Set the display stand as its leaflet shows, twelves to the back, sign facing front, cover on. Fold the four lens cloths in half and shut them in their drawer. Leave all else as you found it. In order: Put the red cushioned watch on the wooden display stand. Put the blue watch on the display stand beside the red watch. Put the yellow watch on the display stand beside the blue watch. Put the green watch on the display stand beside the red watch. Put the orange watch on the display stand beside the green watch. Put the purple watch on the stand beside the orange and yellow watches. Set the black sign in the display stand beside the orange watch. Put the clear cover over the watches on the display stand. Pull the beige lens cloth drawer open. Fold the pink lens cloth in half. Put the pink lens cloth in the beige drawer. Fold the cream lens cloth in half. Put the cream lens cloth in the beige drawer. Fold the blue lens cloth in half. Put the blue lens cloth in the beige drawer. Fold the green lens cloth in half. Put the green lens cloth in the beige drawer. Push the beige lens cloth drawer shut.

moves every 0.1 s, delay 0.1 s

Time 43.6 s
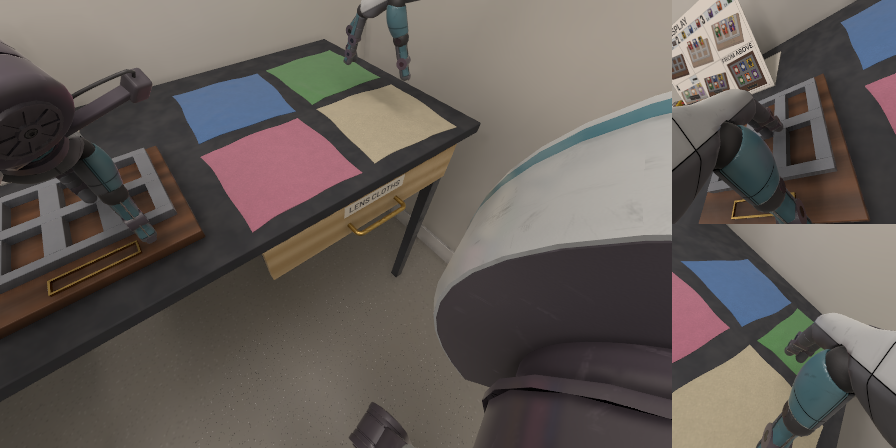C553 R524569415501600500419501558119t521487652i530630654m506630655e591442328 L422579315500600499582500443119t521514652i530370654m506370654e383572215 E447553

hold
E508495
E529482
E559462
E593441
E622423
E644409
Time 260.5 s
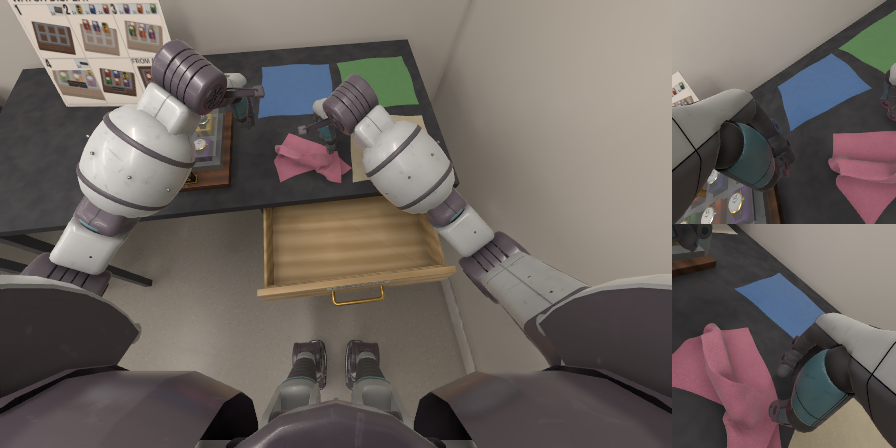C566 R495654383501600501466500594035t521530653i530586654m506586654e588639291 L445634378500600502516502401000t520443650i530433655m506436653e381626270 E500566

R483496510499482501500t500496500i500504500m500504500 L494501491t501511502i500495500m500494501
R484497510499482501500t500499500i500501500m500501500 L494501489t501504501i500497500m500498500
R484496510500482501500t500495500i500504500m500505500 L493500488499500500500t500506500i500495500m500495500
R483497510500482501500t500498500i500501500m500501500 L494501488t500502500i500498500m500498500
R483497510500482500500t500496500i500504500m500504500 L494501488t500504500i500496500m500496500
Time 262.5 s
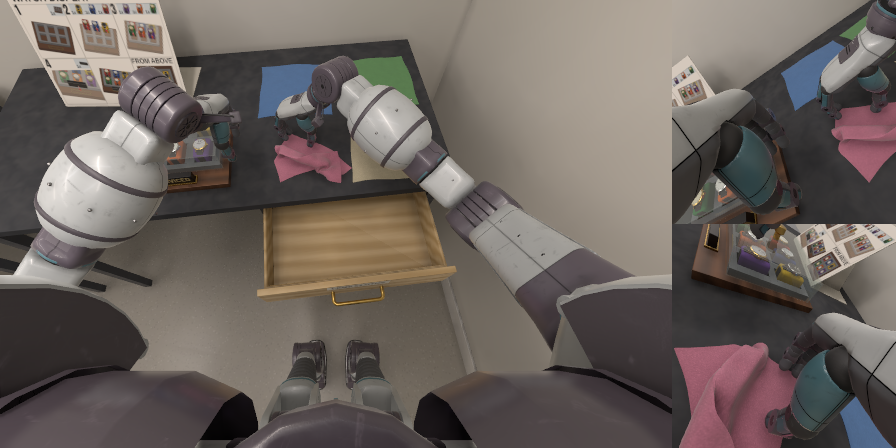C566 R473666394500600500407500537059t521518653i530597655m506598654e579626311 L437635363500600500516500401054t521479653i530404654m506405655e372624255 E500566

R502504499
R503508499
R502509499
R500507500
hold
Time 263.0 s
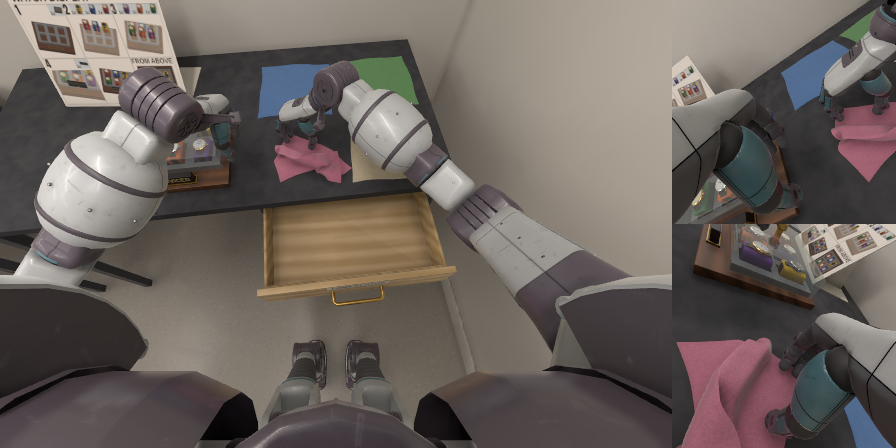C566 R474669394500600500407500537059t521518653i530597655m506598654e580627310 L437635363500600500516500401054t521479653i530404654m506405655e372624255 E500566

hold
Ri499501500 L500501500
Rm500501500
Rt500503500i500499500m500499500
Rt500506500i500497500
Rt501513499i500492500m500496500
Rt501520498i500489499m500494499
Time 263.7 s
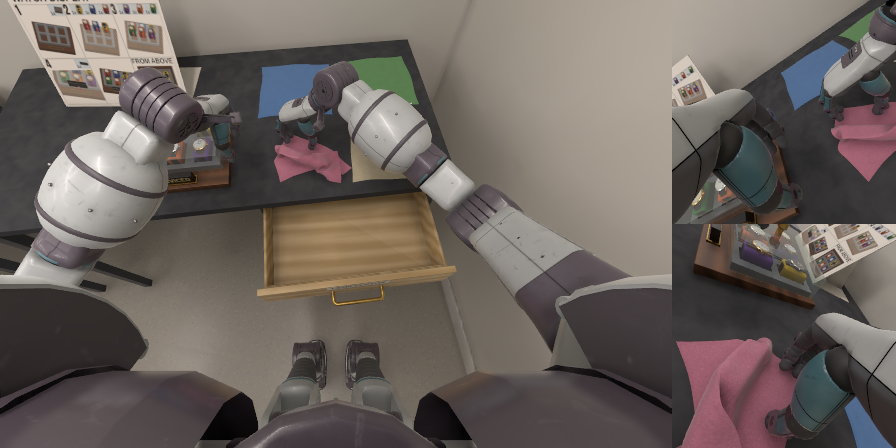C566 R474669394500600500407500537059t521518653i530597654m506597654e579627311 L437635363500600500516500401054t521479653i530404654m506405655e372624255 E500566

R500502500t502522497i500488498m500493499
Rt501517497i500490498m500492499
Rt501508498i500495499
Rt500498500i500500501m500497500
Rt499489503i500506502m500502501
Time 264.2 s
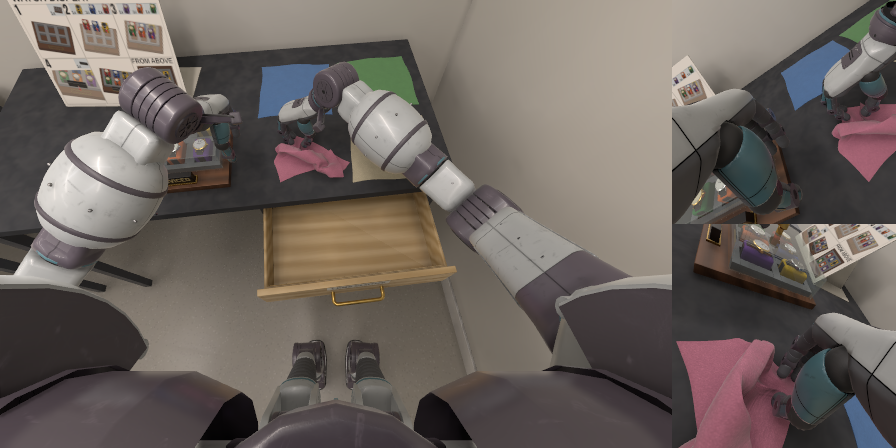C566 R474669394500600500407500537024t523541650i530582653m506588653e579627310 L437635363500600500516500401054t521479653i530404654m506405655e372624255 E500566

Rt499485503i500508502m500503501
Rt499488502i500509501m500503501
Rt499491501i500507501m500503501
Rt500492500i500505500
Rt500493501
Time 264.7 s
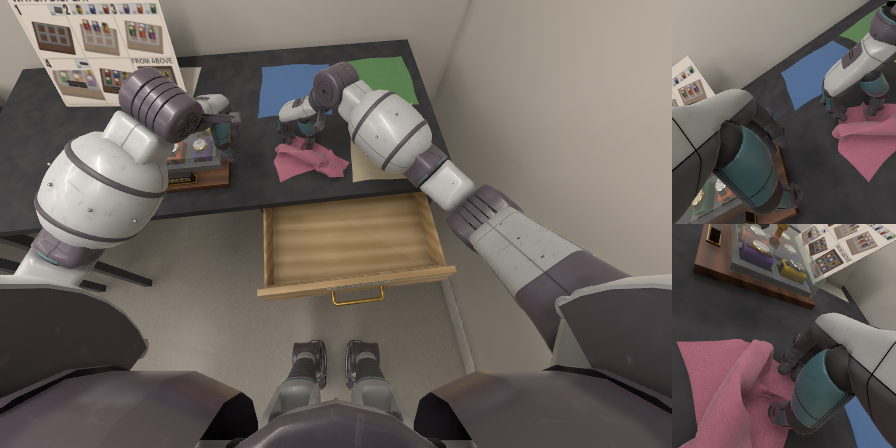C566 R474669394500600500407500537042t521528653i530591655m506590654e579627311 L437635363500600501516500401054t521479653i530404654m506405655e372624255 E500566

Rt500499501i500499500m500499500
Rt500506500i500495500
Rt501515498i500490499m500496499
Rt502522495i500487497m500493498
Rt502522495i500488497m500492498
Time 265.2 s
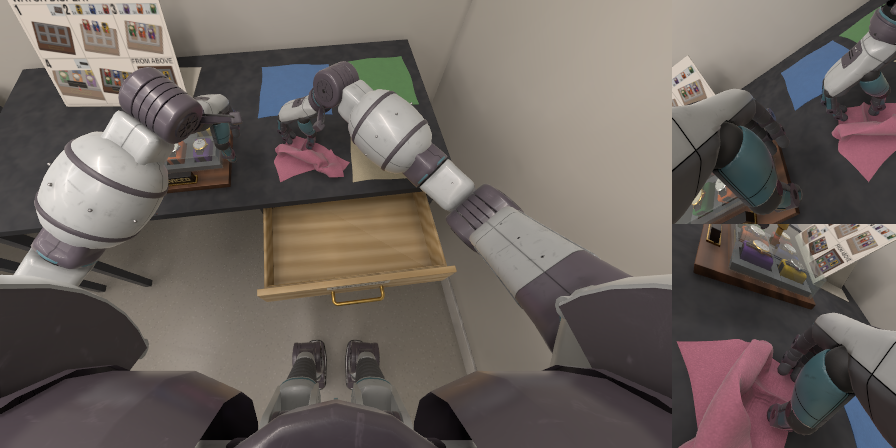C566 R474669394500600500407500537040t521528653i530587654m506589654e579627311 L437635363500600500516500401054t521479653i530404654m506405655e372624255 E500566

Rt501512497
Rt500505499i500496500m500496500
Rt499500501i500499501
Rt499500501i500498501m500497501
hold
Rt499498501i500499500
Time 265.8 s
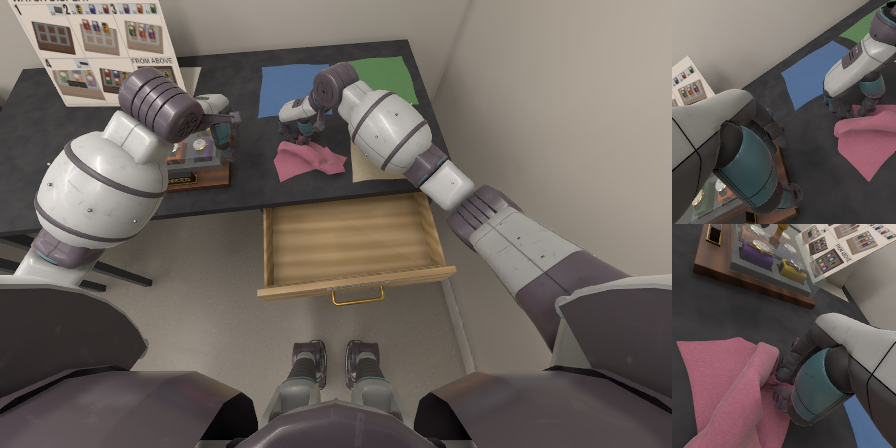C566 R474669394500600500407500538010t523547650i530576653m506580653e579627310 L437635363500600501516500401054t521479653i530404654m506405655e372624255 E500566

Rt499497501m500499500
Rt499495502i500501501
Rt499495502i500502501m500500501
hold
Rt500497501
hold
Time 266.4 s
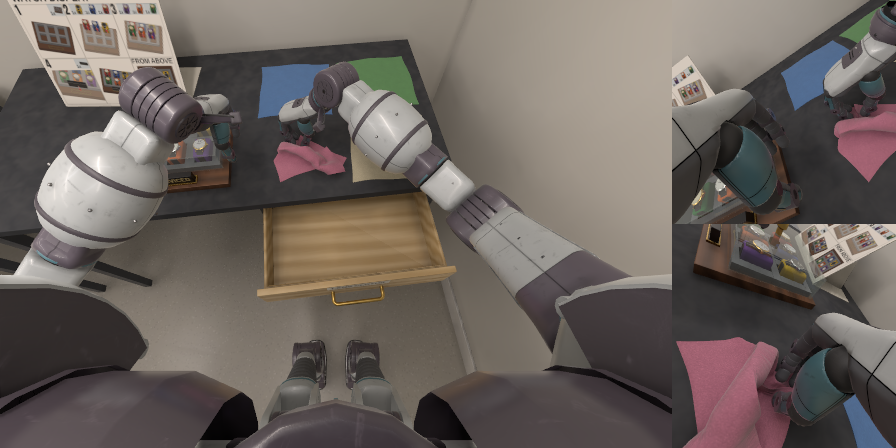C566 R474669394500600500407500538015t522542652i530576654m506578654e579627310 L437635363500600500516500401054t521479653i530404654m506405655e372624255 E500566

hold
Rt500497501
Rt500498501i500501501m500498500
Rt500501500m500499500
Rt501508498i500496499m500497499
Rt501513496i500493497m500496498
Rt501515495i500490497m500494498
Rt501516494i500489496m501494498
Ri500490497
Rt501514495i500490497m500496499
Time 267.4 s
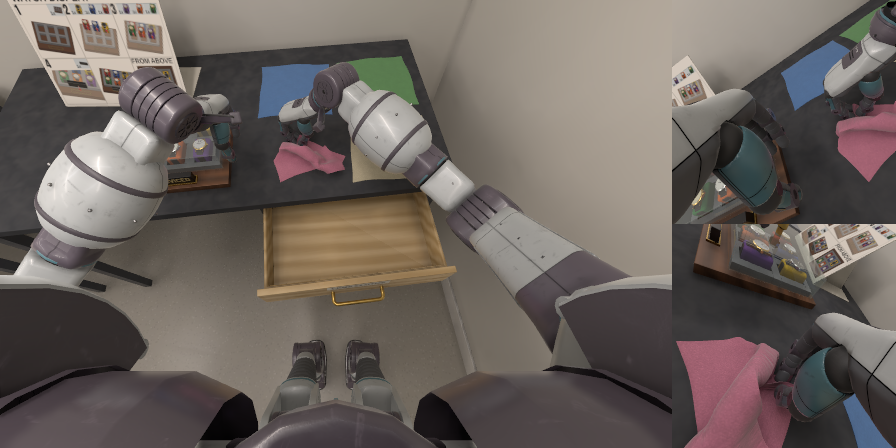C566 R474669394500600500407500538000t523552650i530571652m506572652e579627310 L437635363500600500516500401054t521479653i530404654m506405655e372624255 E500566

Ri500489497m500496499
Rt501515494m500495498
Rt501516494i499488496
Rm500495499
Ri499487495m500495499
hold
R500502500t502517493i500486495m500495498
